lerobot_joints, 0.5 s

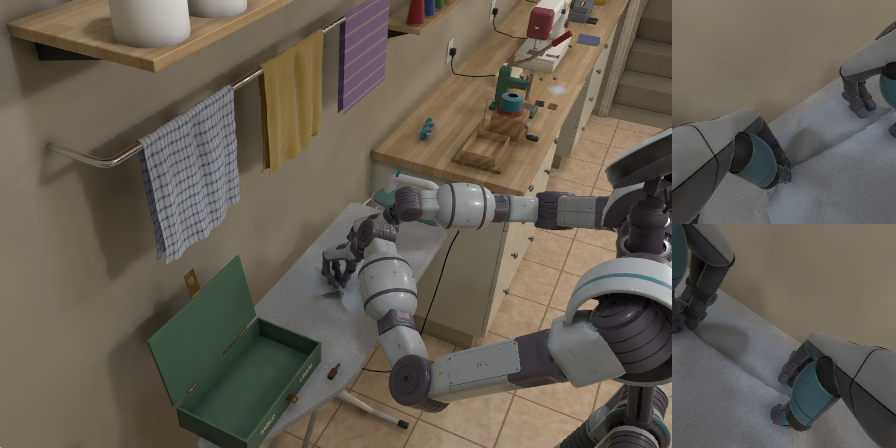R joints 51 43 -47 91 35 -62 36, 783 -278 901, 3 0 -100, 100 3 3, 39, tips 21 26 154, 30 83 155, 6 87 155. L joints 57 9 -53 84 13 -83 51, 774 -93 929, 0 0 -100, -100 -2 0, 0, tips 19 -47 154, 26 -64 155, 5 -60 154. Torso joints 553. Base. Camera 93 1224 2210, 38 -71 -59, -88 -48 2
{"right_j1.pos": 51.4, "right_j2.pos": 43.0, "right_j3.pos": -46.7, "right_j4.pos": 90.8, "right_j5.pos": 35.0, "right_j6.pos": -62.2, "right_j7.pos": 35.9, "right_grip.pos": 32, "right_thumb_x.pos": 20.9, "right_thumb_y.pos": 25.9, "right_thumb_z.pos": 153.7, "right_index_x.pos": 29.7, "right_index_y.pos": 83.0, "right_index_z.pos": 155.1, "right_middle_x.pos": 6.2, "right_middle_y.pos": 86.5, "right_middle_z.pos": 155.0, "left_j1.pos": 57.0, "left_j2.pos": 8.6, "left_j3.pos": -52.6, "left_j4.pos": 83.5, "left_j5.pos": 12.5, "left_j6.pos": -83.3, "left_j7.pos": 51.0, "left_grip.pos": 0, "left_thumb_x.pos": 18.7, "left_thumb_y.pos": -47.4, "left_thumb_z.pos": 154.4, "left_index_x.pos": 25.7, "left_index_y.pos": -64.4, "left_index_z.pos": 155.1, "left_middle_x.pos": 5.1, "left_middle_y.pos": -60.5, "left_middle_z.pos": 153.9, "t1.pos": 552.6, "forward.pos": 0.0, "left.pos": 0.0, "turn_left.pos": 0.0}

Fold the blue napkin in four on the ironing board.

{"right_j1.pos": 51.7, "right_j2.pos": 42.2, "right_j3.pos": -46.7, "right_j4.pos": 89.5, "right_j5.pos": 34.5, "right_j6.pos": -61.3, "right_j7.pos": 35.4, "right_grip.pos": 13, "right_thumb_x.pos": 21.7, "right_thumb_y.pos": 37.7, "right_thumb_z.pos": 153.2, "right_index_x.pos": 29.7, "right_index_y.pos": 69.5, "right_index_z.pos": 154.2, "right_middle_x.pos": 6.2, "right_middle_y.pos": 74.7, "right_middle_z.pos": 153.9, "left_j1.pos": 57.2, "left_j2.pos": 8.5, "left_j3.pos": -52.5, "left_j4.pos": 83.4, "left_j5.pos": 12.6, "left_j6.pos": -83.2, "left_j7.pos": 50.9, "left_grip.pos": 0, "left_thumb_x.pos": 23.9, "left_thumb_y.pos": -78.0, "left_thumb_z.pos": 142.8, "left_index_x.pos": 28.8, "left_index_y.pos": -44.1, "left_index_z.pos": 147.0, "left_middle_x.pos": 6.2, "left_middle_y.pos": -54.1, "left_middle_z.pos": 150.7, "t1.pos": 552.3, "forward.pos": 0.0, "left.pos": 0.0, "turn_left.pos": 0.0}
